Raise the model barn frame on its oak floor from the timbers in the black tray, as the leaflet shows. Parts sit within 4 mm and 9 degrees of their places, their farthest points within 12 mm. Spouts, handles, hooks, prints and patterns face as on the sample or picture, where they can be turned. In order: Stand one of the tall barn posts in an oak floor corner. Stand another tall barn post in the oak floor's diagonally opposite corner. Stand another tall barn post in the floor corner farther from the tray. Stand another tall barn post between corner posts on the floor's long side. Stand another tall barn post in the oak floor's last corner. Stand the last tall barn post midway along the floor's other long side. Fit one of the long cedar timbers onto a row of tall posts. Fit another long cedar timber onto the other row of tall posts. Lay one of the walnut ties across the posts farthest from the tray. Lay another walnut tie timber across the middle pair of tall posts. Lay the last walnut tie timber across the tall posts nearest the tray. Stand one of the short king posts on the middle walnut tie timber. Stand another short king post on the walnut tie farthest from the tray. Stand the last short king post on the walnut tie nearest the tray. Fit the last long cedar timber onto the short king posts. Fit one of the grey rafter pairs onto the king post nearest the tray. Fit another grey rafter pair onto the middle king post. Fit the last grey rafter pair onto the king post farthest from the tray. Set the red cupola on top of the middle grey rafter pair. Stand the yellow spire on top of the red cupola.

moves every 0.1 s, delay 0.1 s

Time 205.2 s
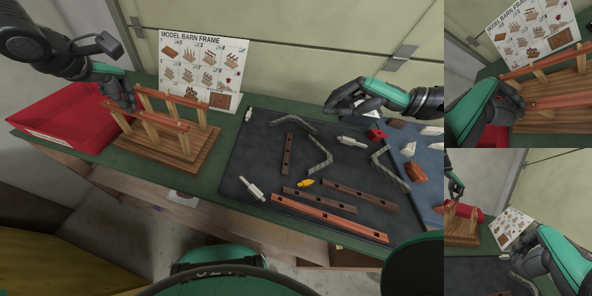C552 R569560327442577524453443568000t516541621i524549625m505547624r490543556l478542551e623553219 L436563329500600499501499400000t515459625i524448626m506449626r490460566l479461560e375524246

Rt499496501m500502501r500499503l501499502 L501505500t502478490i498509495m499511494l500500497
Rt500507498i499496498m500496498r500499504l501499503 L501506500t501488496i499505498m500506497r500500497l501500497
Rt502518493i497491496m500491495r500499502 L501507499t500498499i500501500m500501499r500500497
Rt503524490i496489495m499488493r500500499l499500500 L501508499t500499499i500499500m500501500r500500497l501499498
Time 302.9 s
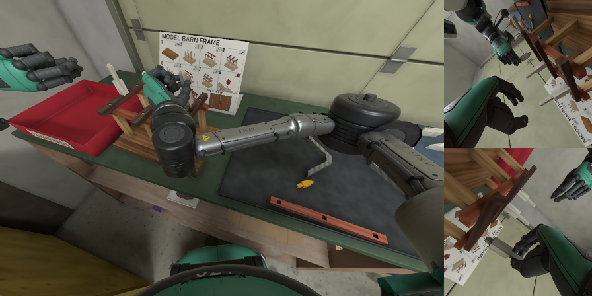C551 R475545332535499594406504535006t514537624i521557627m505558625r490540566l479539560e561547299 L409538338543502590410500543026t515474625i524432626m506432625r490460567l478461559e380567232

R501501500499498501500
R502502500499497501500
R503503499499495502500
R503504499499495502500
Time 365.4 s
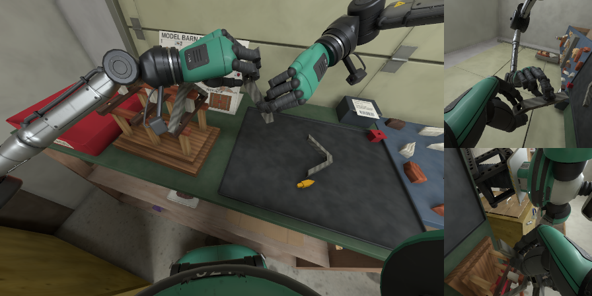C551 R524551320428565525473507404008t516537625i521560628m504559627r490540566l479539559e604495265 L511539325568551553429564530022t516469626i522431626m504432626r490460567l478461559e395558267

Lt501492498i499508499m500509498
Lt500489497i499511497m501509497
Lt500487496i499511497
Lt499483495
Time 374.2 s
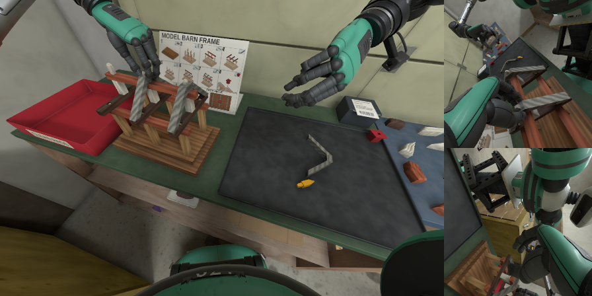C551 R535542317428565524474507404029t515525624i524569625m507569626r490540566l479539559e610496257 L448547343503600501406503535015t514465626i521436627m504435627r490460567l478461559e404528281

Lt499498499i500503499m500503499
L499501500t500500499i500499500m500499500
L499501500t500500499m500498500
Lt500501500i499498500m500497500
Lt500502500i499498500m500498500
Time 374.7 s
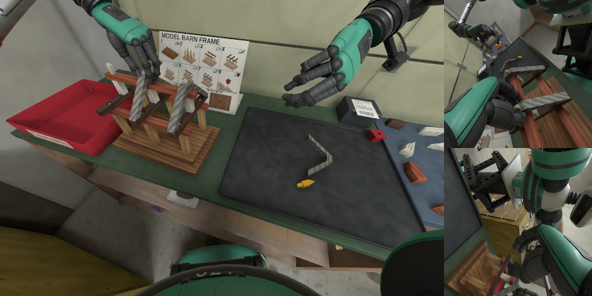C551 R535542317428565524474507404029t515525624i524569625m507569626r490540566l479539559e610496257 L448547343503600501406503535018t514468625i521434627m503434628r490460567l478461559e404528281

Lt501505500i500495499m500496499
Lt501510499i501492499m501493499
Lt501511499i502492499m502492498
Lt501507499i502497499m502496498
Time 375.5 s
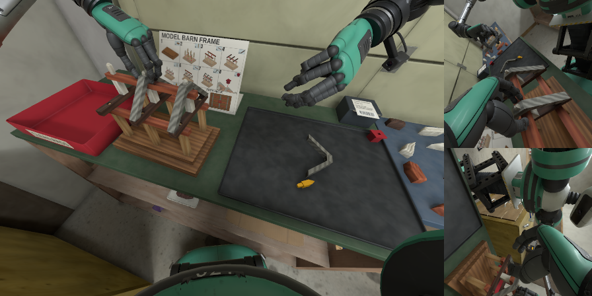C551 R535542317428565524474507404029t515525624i524569625m507569626r490540566l479539559e610496257 L448547343503600501406503535036t515479624i524428625m506428625r490460567l478461559e404528281

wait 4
R501500500 L500499500
R508498503497504497500 L500494500
R518497506493509494500 L499487500
R529502510489514490500 L495478499500497499500
R537511513487518487500 L488472498500492497500
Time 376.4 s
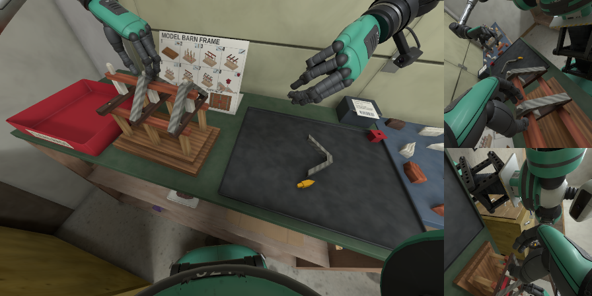C551 R540541318434570525467503406029t515525624i524569625m507569626r490540566l479539559e610495256 L448544343503600501406503535036t515479624i524428625m506428625r490460567l478461559e405527281

R540521515485520486500 L475473496500484494500
R540529515485521485500 L464480495500477492500
R538536515485520485500 L458487495500473490500
R537539515486519486500 L458490494500472490500e462508465
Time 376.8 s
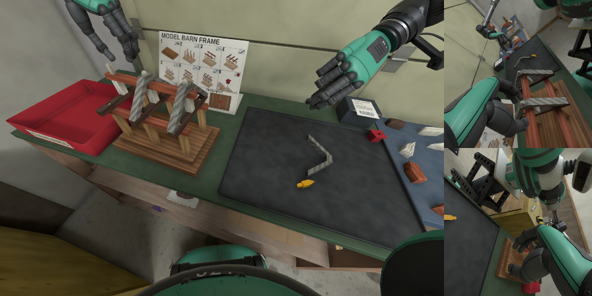C551 R557551324457587525441493419029t515525624i524569625m507569626r490540566l479539559e609494256 L437534342511599503401511510036t515479624i524428625m506428625r490460567l478461559e398526276

R536542514487518487500 L459492494500472490500e464508461
R535544513488518488500 L460495494500473490500e468508460
R533546513489517488500 L459501494500473490500
R532546513489516488500 L460506494501474490500
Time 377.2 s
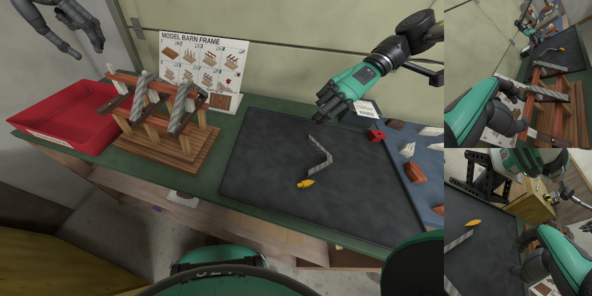C551 R572569330478596515421492439029t515525624i524569625m507569626r490540566l479539559e606495263 L421531340523597510407525472036t515479624i524428625m506428625r490460567l478461559e383529261

R530548512489515489500 L466513495500478492500
R528548512490514490500 L476516497500484494500
R523542510492511492500 L488512499500491497500
R516531507495508494500 L496505500
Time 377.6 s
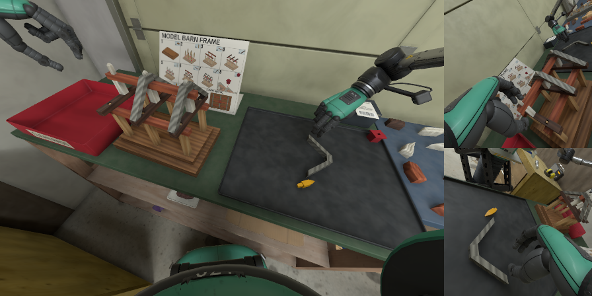C551 R585589335495600503410496457029t515525624i524569625m507569626r490540566l479539559e602502274 L409536339529594517422534447036t515479624i524428625m506428625r490460567l478461559e375533246

R509517503498504496500
R503506501
hold
hold
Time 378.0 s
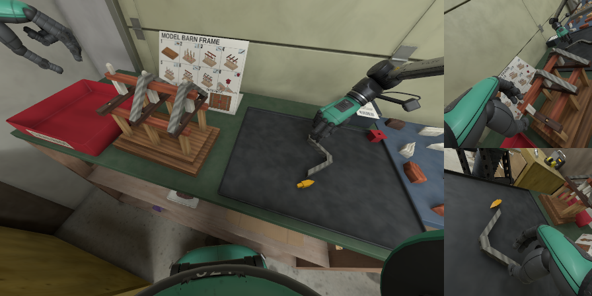C551 R588595336499600500408499462029t515525624i524569625m507569626r490540566l479539559e600507278 L408537339529594518423534447036t515479624i524428625m506428625r490460567l478461559e374534244

R500504500
R501509500
R501514499
R500515499500500499500
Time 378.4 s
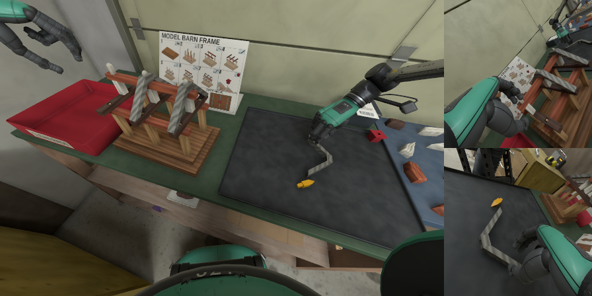C551 R588598336499600500408499462029t515525624i524569625m507569626r490540566l479539559e600508279 L408537339529594518423534447036t515479624i524428625m506428625r490460567l478461559e374534244

R500515499
R500512500
R500510500
R500507500
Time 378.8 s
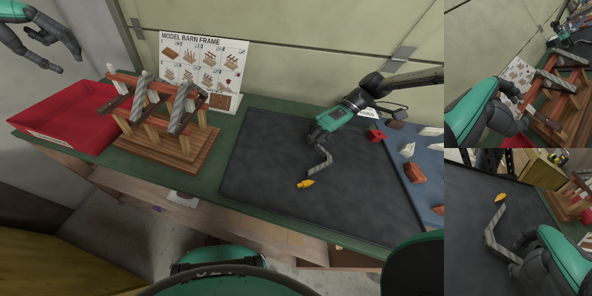C551 R588604336500600500408500462029t515525624i524569625m507569626r490540566l479539559e600511280 L408537339529594518423534447036t515479624i524428625m506428625r490460567l478461559e374534244

hold
hold
hold
Rt501511500i498495500m497494501
hold
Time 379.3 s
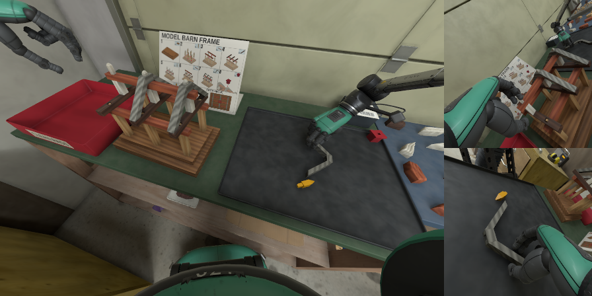C551 R588605336500600500408500462029t515525624i524569625m507569626r490540566l479539559e600512281 L408537339529594518423534447036t515479624i524428625m506428625r490460567l478461559e374533244

Rt501512500i498495500m498493500
Ri499494500m500492499
Ri500494500
Rt500506499i500494500m500491498
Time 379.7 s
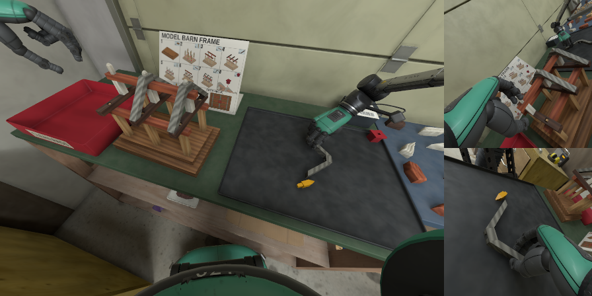C551 R588605336500600500408500462011t516536625i522563625m504562626r490540566l479539559e600512281 L408537339529594518423534447036t515479624i524428625m506428625r490460567l478461559e374534244

Rt500510498i500494500m500491497
Rt499515496m500490496
Rt499518494i499494499m501489494
Rt498517494
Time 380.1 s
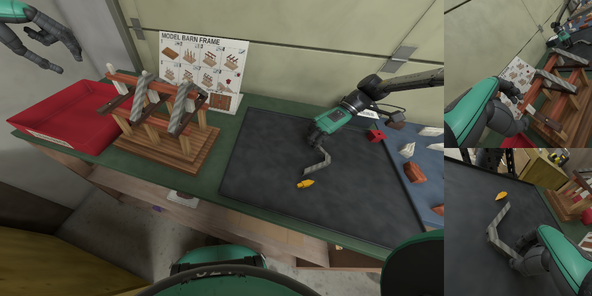C551 R588605336500600500408500462009t516536626i522560627m504559627r490540566l479539559e600512281 L408537339529594518423534447036t515479624i524428625m506428625r490460567l478461559e374534244

Ri499493498
hold
R500499500 Li500499500m500499500
R500493500
R500486500
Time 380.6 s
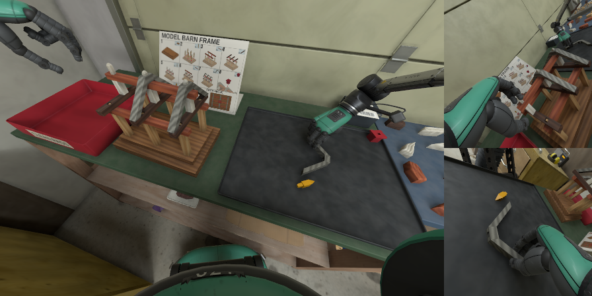C551 R588605336500600500408500462008t516536625i521561627m504559626r490540566l479539559e600512281 L408537339529594518423534447036t515479624i524427625m506428625r490460567l478461559e374534244

R500478500
R498472500500502500500
R491469501496510501500
R484468502491519501500 L502499499
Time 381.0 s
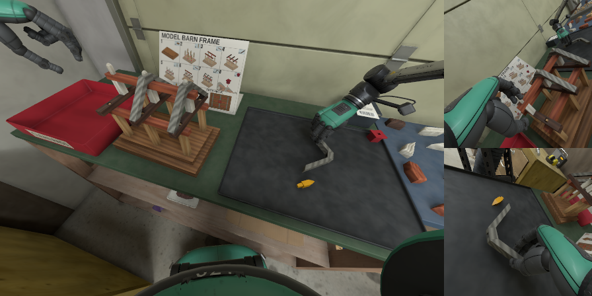C551 R588597336500600500407500463008t516536625i521561627m504559626r490540566l479539559e600507278 L408537339529594518423534447037t515479624i524427625m506427625r490460567l478461559e374534244

R480470503488524501500e503489490 L512498499501501500500
R479472504488526501500 L525496500503502500500
R479474503488527502500 L540493500504503500500
R479475503488527502500e504489488 L551492499505504500500
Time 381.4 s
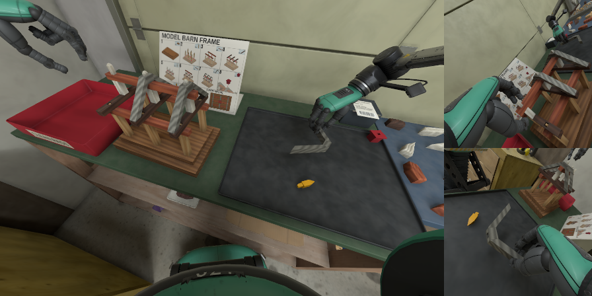C551 R581585336497599486400496493008t516536625i521561627m504559626r490540566l479539559e601502275 L413536339529594519422535448037t515479624i524427625m506427625r490460567l478461559e374534244

R478475502488527501500e504488487 L556493499505505499500
R479475502488527501500e502486487 L557494499505505499500
R479475502488527502500e503487486 L557495499506505499500
R479477502488526503500e504490486 L557496499506505500500
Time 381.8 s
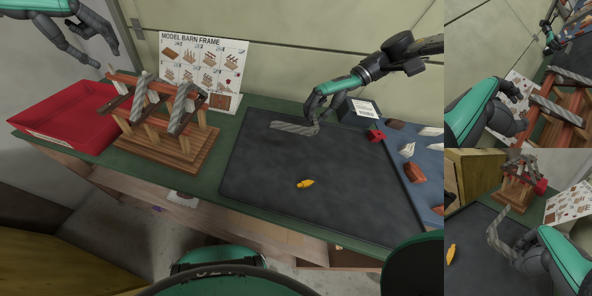C551 R572574337488595473405496531008t516536625i521561627m504558626r490540566l479539559e602496270 L435534338531592523419538456037t515479624i524427625m506427625r490460567l478461559e376535248

R480479501487526504500 L557498499506505500500e509500518
R480481500487526505500 L557498499506505499500e511499520
R480482500488526507500e494482488 L556498500506505499500e513499522
R481484499488526508500 L556500499505505499500
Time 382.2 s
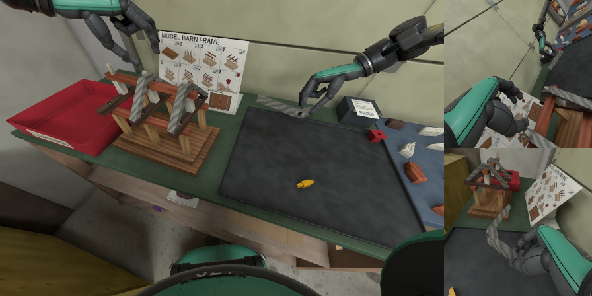C551 R563565337471589464423501564008t516536625i521561627m504558626r490540566l479539559e602491265 L458532338533590528416542465037t515479624i524427625m506427625r490460567l478461559e379535255

R482486498488526509500 L556500499505505500500
R482488497488525510500 L557500499506505500500
R482491496488524511500 L557501499506505499500
R482493496488524511500 L557502499506505499500e524497525
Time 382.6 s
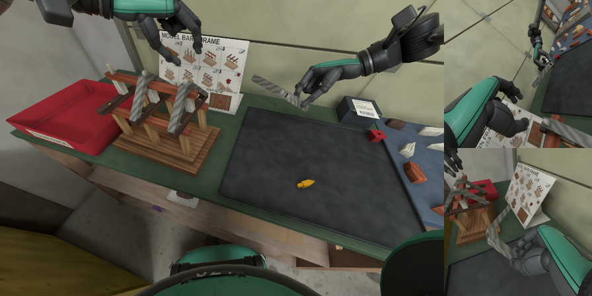C551 R554559336448578465451506587008t516536625i521561627m504558626r490540566l479539559e601485259 L482532338535588532414544474037t515479624i524427625m506427625r490460567l478461559e387535266

R481495496488524511500 L556504499506505499500
R481498495489524511500 L555506500506504500500
R481503495489525511500 L555511500506504499500
R482507495489524511500 L553513499505504499500
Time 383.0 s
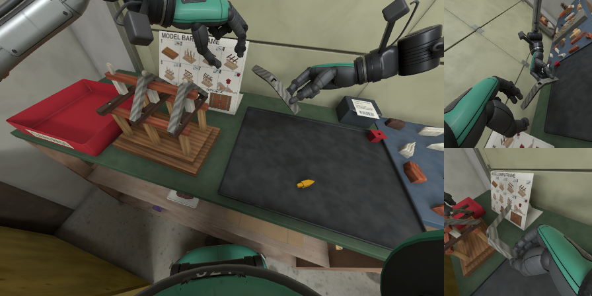C551 R545557335426562475481516597008t516536625i521561627m504558626r490540566l479539559e601482253 L505534338538585537413546484037t515479624i524427625m506427625r490460567l478461559e399534277

R485510495491519509500 L543514499504504499500e525502515
R489510496493514506500 L531512500503503500500
R494506498496508503500 L515507501
hold
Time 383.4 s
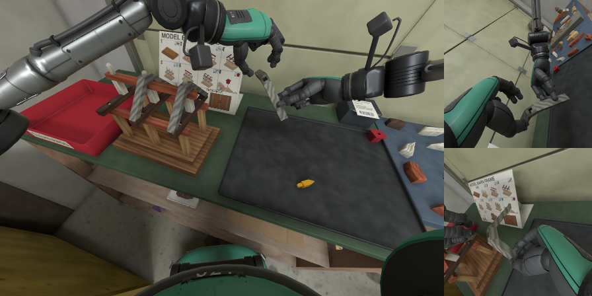C551 R539560334414550491506528596008t516536625i521561627m504558626r490540566l479539559e604484250 L523539337541582539412547491037t515479624i524427625m506427625r490460567l478461559e409535284

L499500500
hold
L500501500
L500504501500500498500
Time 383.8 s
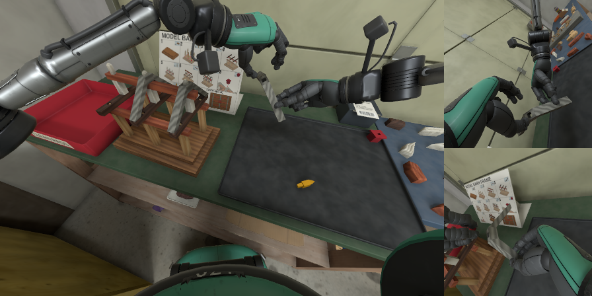C551 R538560334413549493508529595008t516536625i521561627m504558626r490540566l479539559e605484250 L524540338541582539412548492037t515479624i524427625m506427625r490460567l478461559e410535284

L499508503499500497500
L498512505498499496500
L499514506498499495500
L502516506
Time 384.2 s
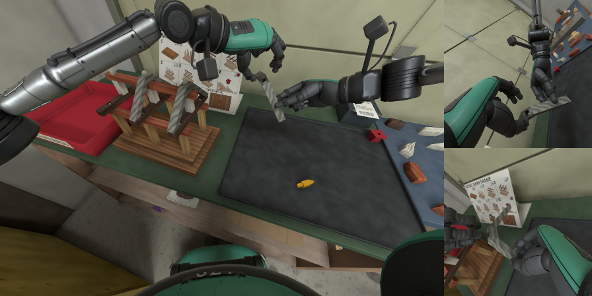C551 R538560334413549492508529595008t516536625i521561627m504558626r490540566l479539559e604484250 L524542339544581539414551491037t515479624i524427625m506427625r490460567l478461559e410538284

L505514506
L506510505
L505507504
hold
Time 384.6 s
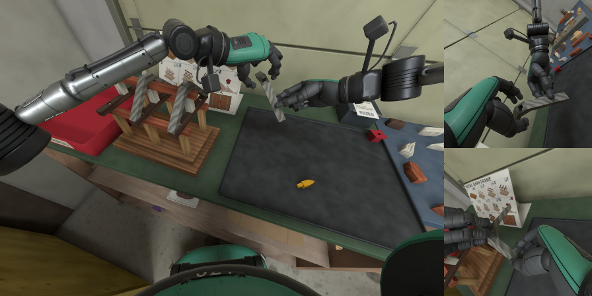C551 R538560334413549492508529595008t516536625i521561627m504558626r490540566l479539559e604484249 L526548341546580538416553490037t515479624i524427625m506427625r490460567l478461559e411542284

L500501501
hold
hold
Lt501493500i497507500m498507500
Lt500489501i498505501m497506501
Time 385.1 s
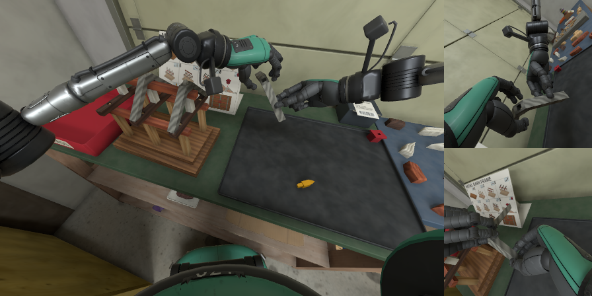C551 R538560334413549492508529595008t516536625i521561627m504558626r490540566l479539559e604484250 L527549342546580538416553490037t515479624i524427625m506427625r490460567l478461559e412542284

Lt500488501i498505501m498506501
Lt501488500i500506500m499507500
Lt501491500i500507500m500508499
Lt501492499i500507499m500508498
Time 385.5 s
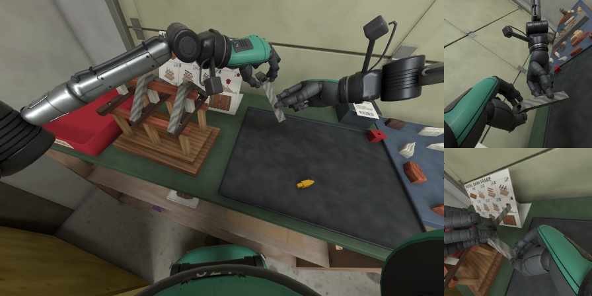C551 R538560334413549492508529595008t516536625i521561627m504558626r490540566l479539559e604484250 L526549342546580538416553490019t516467625i521433626m504434626r490460567l478461559e412542284

Lt501486497i499507500m501509498
Lt501482495i499508499
Lt501480494
Lt500479494
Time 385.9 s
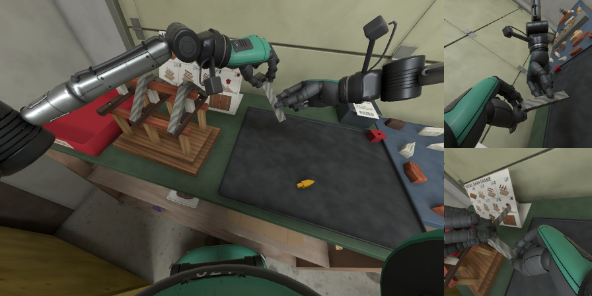C551 R538560334413549492508529595008t516536625i521561627m504558626r490540566l479539559e604484250 L526549342546580538416553490015t516466626i521436627m504436627r490460567l478461559e412542284

Lm500509497
Lt499479493
Rt497503499i500495499m500499500
Rt499501500i500498500
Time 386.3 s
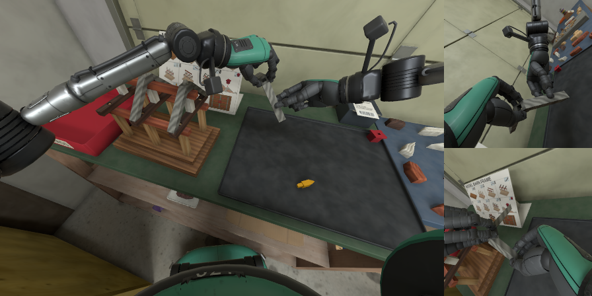C551 R538560334413549492508529595008t516536625i521561627m504558626r490540566l479539559e604484250 L526549342546580538416553490015t515465626i521435628m504436628r490460567l478461559e412542284

Rt500499500i500501500m500501500
hold
Rt500499499i499502499m500502499
Rt500498500i499503500m500502500
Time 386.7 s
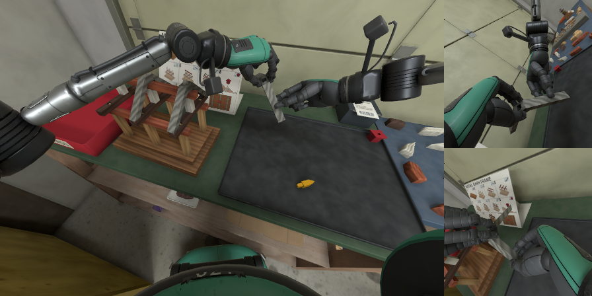C551 R538560334413549492508529595012t516534626i521562627m504560626r490540566l479539559e604484250 L526549342546580538416553490014t515465626i521435628m503435628r490460567l478461559e412542284

Rt500493499i500505499m500505499
Rt500490499i501508499m501510500
R501499500i502505499m501508500
R506496500t499496500i502502500m502504500
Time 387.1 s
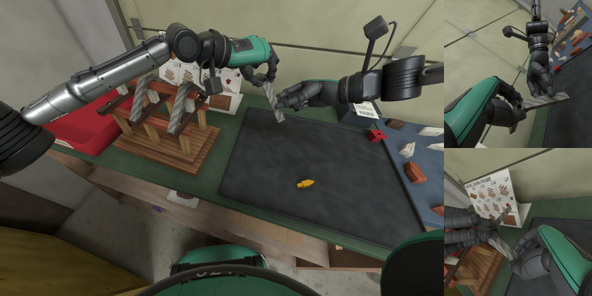C551 R538560334413549492508529595022t516529625i521567626m504565625r490540566l479539559e604484250 L526549342546580538416553490014t515465626i521435628m503435628r490460567l478461559e412542284

R514492501i502500500
R522487502
R527485502
R524486502i501500500
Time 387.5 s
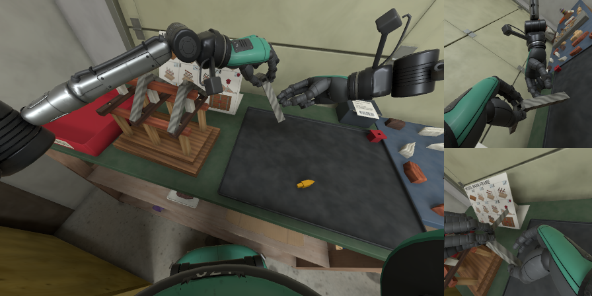C551 R543558335413549493508529595030t515525625i523569626m506569625r490540566l479539559e603482247 L526549342546580538416553490014t515465626i521435628m503435628r490460567l478461559e412542284

R518490501
R510494501
hold
hold
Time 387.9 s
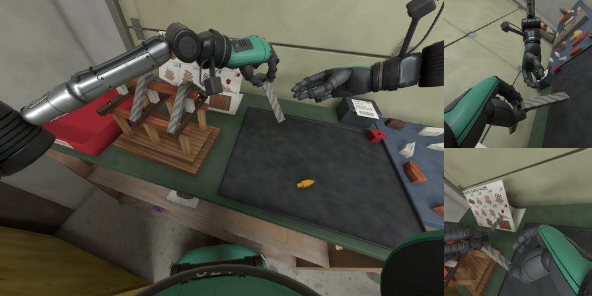C551 R551553335413549493508529595030t515525625i524569626m506569625r490540566l479539559e602479245 L526549342546580538416553490014t515465626i521435628m503435628r490460567l478461559e412542284

hold
L496487500498498500500
L491473500495495502500
L485457502491492503500e498468502
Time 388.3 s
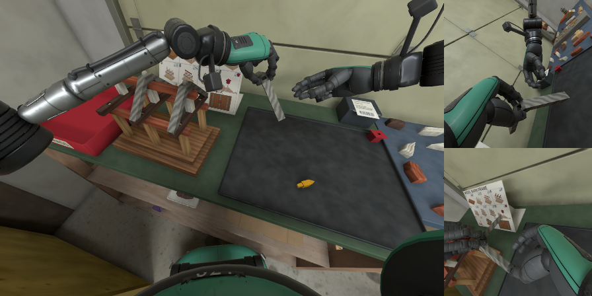C551 R551553335413549492508529595030t515525625i524569626m506569625r490540566l479539559e602479245 L525546342545581537416553487014t515465626i521435628m503435628r490460567l478461559e411542284

L479450503488489505500
L472449504485485507500
L468454504482482508500
L466465505480481509500
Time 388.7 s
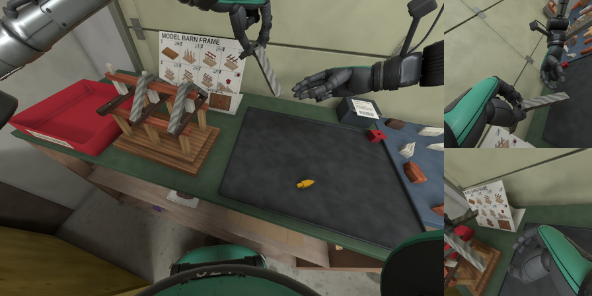C551 R551553335413549492508529595030t515525625i524569626m506569625r490540566l479539559e602479245 L516528343532590528416541464014t515465626i521435628m503435628r490460567l478461559e411527284

L465476506480481509500
L463488507480480509500e504473496
L462494507480479508500e502476495
L461498506482478508500
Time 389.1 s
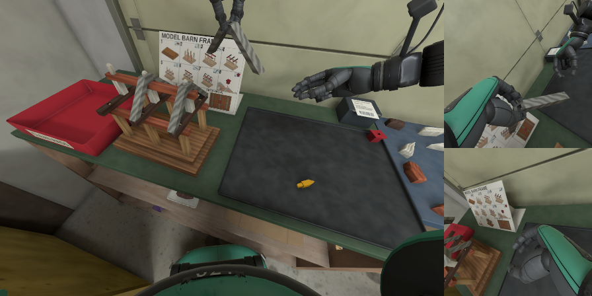C551 R551553335413549492508529595030t515525625i524569626m506569625r490540566l479539559e602479245 L500520345515599508427516433014t515465626i521435628m503435628r490460567l478461559e412515283

L461499505485476507500
L460501506488474506500
L459499506490473505500
L459500505493472505500
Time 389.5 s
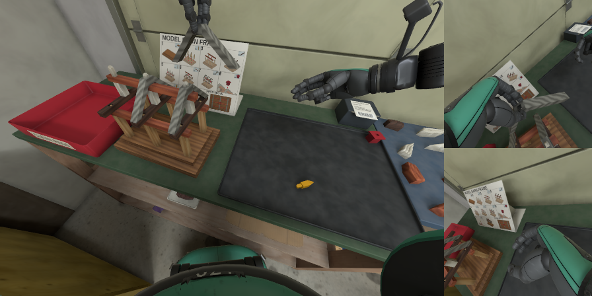C551 R551554336413549492508529595030t515525625i524569626m506569625r490540566l479539559e602480246 L484520347507599491454495411014t515465626i521435628m503435628r490460567l478461559e411509281

L460499504496471505500e490489489
L461499504498471505500e491488489
L461499503499471504500
L462498503501471504500
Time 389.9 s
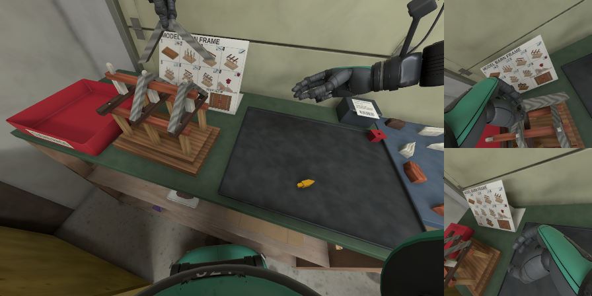C551 R551553335413549492508529595030t515525625i524569626m506569625r490540566l479539559e602479245 L467519349506599487494488401014t515465626i521435628m503435628r490460567l478461559e407504277

L463501503502471504500
L463502503503471504500
L464503503503471504500
L464506502503471504500
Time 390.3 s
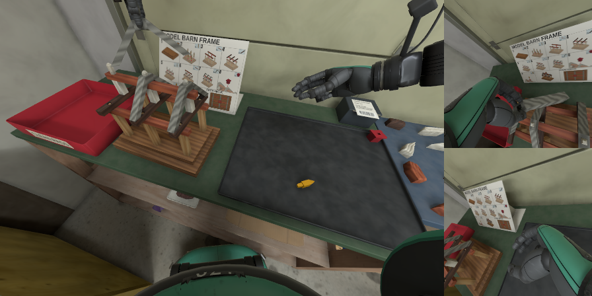C551 R551553335413549492508529595030t515525625i524569626m506569625r490540566l479539559e602479245 L452520350505600493535491407014t515465626i521435628m503435628r490460567l478461559e404502273

L465509502503470504500e497497496
L464513503503470504500e498497497
L464516503503471504500
L464522503503471504500
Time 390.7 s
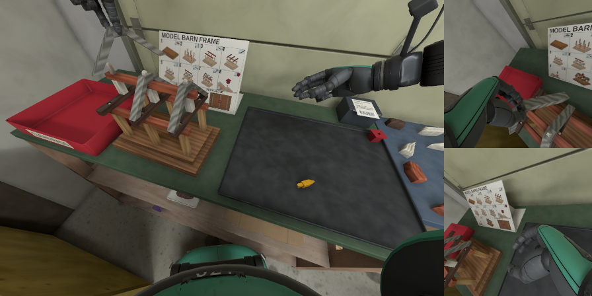C551 R551553335413549492508529595030t515525625i524569626m506569625r490540566l479539559e602479245 L437524352501600499571498429014t515465626i521435628m503435628r490460567l478461559e402501271

L465527503502472504500e499505502
L471527503502477503500e500501501
L479522502502483503500
L489513501501491502500
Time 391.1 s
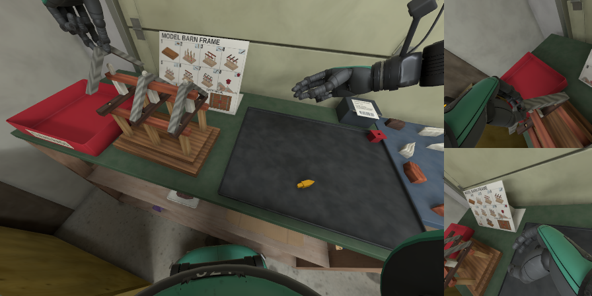C551 R551553335413549492508529595030t515525625i524569626m506569625r490540566l479539559e602479245 L423535353497600502591504459014t515465626i521435628m503435628r490460567l478461559e401503272

hold
hold
L501500499500500500500
hold
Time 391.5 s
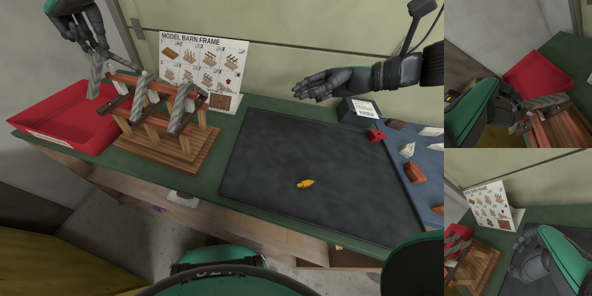C551 R551553335413549492508529595030t515525625i524569626m506569625r490540566l479539559e602479245 L421537353495600502593505464014t515465626i521435628m503435628r490460567l478461559e401504272

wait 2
L500500501
L500501501499500500500
L501503501
L501504501498501499500
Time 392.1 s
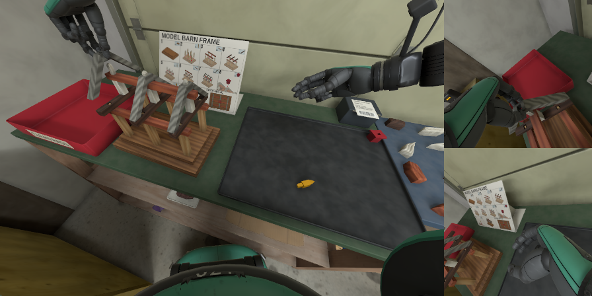C551 R551553335413549492508529595030t515525625i524569626m506569625r490540566l479539559e602479245 L422537354495600502593505464014t515465626i521435628m503435628r490460567l478461559e401504272

L500505501
L500505501
L500505500
L500505500
